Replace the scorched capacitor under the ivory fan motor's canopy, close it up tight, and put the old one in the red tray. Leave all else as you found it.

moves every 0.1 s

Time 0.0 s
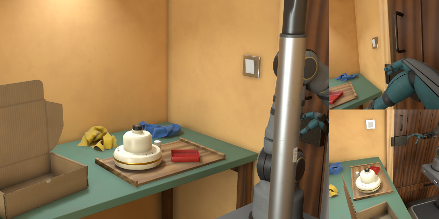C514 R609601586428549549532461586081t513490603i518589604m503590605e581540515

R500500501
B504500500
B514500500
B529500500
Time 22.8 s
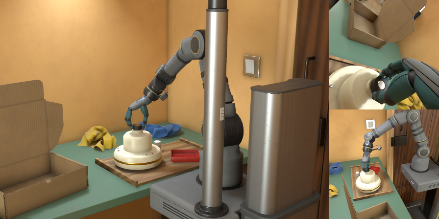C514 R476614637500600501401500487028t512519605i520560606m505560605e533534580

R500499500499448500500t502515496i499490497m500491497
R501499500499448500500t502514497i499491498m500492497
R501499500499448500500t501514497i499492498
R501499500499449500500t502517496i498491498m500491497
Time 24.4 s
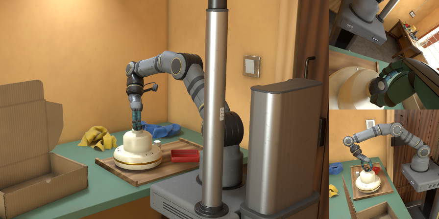C514 R476614637500600500492500400041t512512605i521566606m505566606e520553601

R501499501500557500500t501498500
R500499500500564500500i499501500
R500499500500568500500
R501499500500569501500
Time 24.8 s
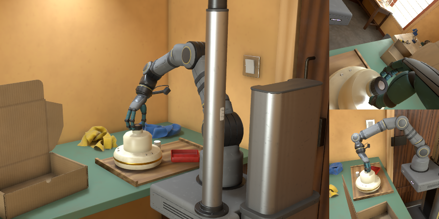C514 R476614637501600500428501431046t513510605i520569606m505569606e528542593

R501499500500569501500
R501499500500569501500
R500500500500569500500
R501500501500568500500
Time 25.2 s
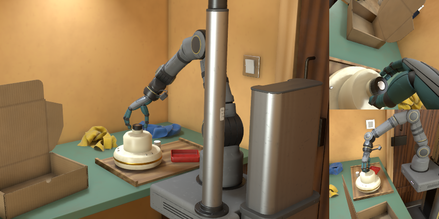C514 R476614637500600500400500507046t513510605i520569606m505569606e534532577

R501500500500558500500
R501499500501546500500
R499499500501536500500
R499499501501532500500
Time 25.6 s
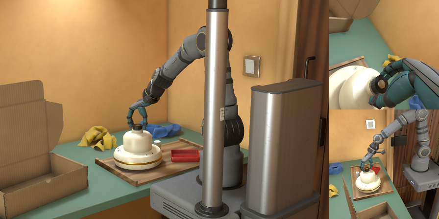C514 R476614637501600499423501564046t513510605i520569606m505569606e536529566

R499499501500532500500
R499499500500532500500
R499499501500532500500
R500499502501532500500
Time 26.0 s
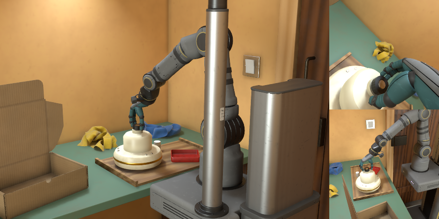C514 R476614637500600499452501588046t513510605i520569606m505569606e536529564

R500500502501537500500
R500500502501549500500
R500499502501560500500
R500499502501567500500
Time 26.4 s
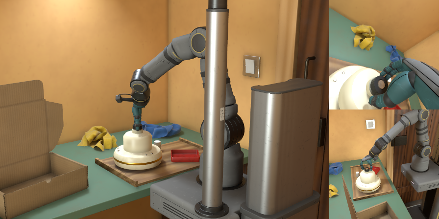C514 R476614637500600499504501600046t513510605i520569606m505569606e530530566

R500499501500569500500
R500500500500570500500
R500501500500570499500
R500501499499570499500
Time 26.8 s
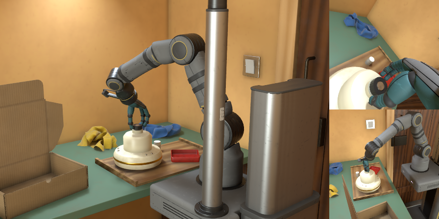C514 R476614637499600500577500564046t513510605i520569606m505569606e516537575

R500501500499567499500
R500501500499562500500
R501501500500554500500t500504500i500496500m500495500
R501500500500544500500t500510500i500490500m500489500
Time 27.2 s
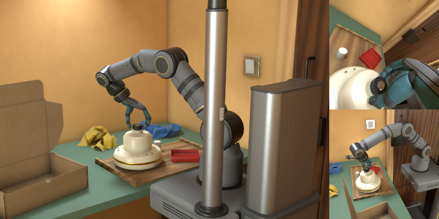C514 R476614637500600500600500493045t513511605i520568606m505568606e505549584

R501500500499532500500t500504499i500498499m500498499
R501500501499519500500t501519496i500491498m500492497
R501500501t503534488i499484496m500485494
Rt506544477i498477493m499478491
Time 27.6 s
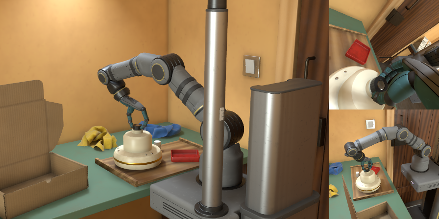C514 R475614637501600500593499464028t512519604i520560605m505560604e503554589

hold
Rt506543476i497478492m499478491
R502499500500495501500t505540480i497479493m500480492
R502499500500486501500t505536483i497482494m501483493
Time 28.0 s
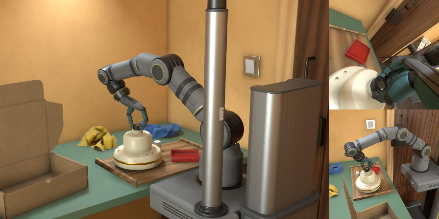C514 R475614637500600500593500464026t513520604i521560605m503559604e503554589

R502499500500473501500t503530488i498486496m502487495
R502499500500461500500t502523493i498489498m502490497
R501499500500453500500t501517495i499492498m502493498
R501500501500449500500t501513497i499494499m501495499
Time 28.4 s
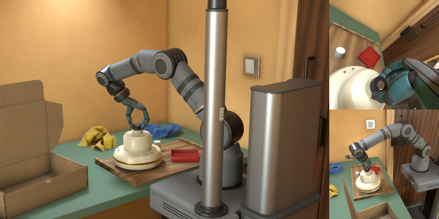C514 R476614637500600500600500503028t513519604i520560605m505559605e506547583

R501500501500448500500t501511497i499496499m500496499
R501500501500447500500i499495499
R501499501500448500500t501518496i499492499m500493498
R501499501500448500500t502528491i498487497m500488496
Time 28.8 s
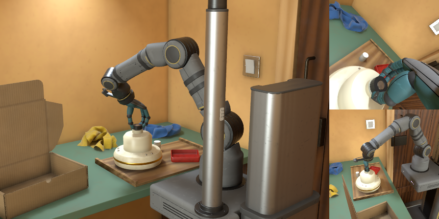C514 R476614637500600500578500562029t513518604i520560605m505559605e515538574

R500499500500449500500t504537484i498482494m500484493
R501500501500448500500t503535485i498483495m500484494
R501499501500449501500t503534486
R501499501500448501500t502531488i497484496m500485495
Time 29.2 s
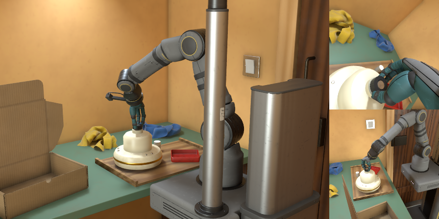C514 R476614637501600500527500596027t513520604i521560605m505559605e526532568

R500500500500450501500t502527490i498486496m500487495
R500500500500451500500t501521494i498489498m500490497
R500500500499454500500t500515496i499492498m501493498
R500500500499459500500t500512497i499493498m501494498
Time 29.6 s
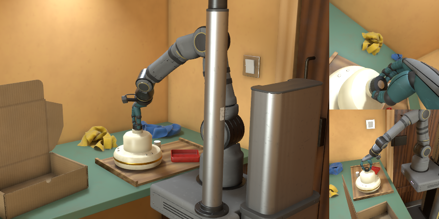C514 R476614637501600500474500597028t513520604i520561605m505560605e535529564

R500500500500465501500t500509498i499494499m501494499
R500500500500468501500t500513497i498491498m500492498
R500500500499468500500t501521494i498487497m500488496
R500500501499466500500t503531488i498481495m500482493
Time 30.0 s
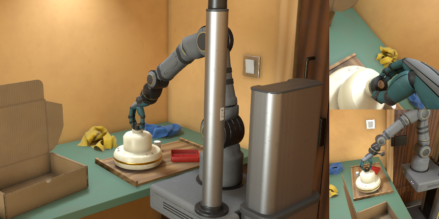C514 R476614637501600501432500574028t513520604i520562605m505561605e537529564

R500500500499463501500t503532487
R499500500499458501500t503531488
R499499500499453501500t503529489i496483495m499483494
R499499500499449501500t502525491i496485496m499485495
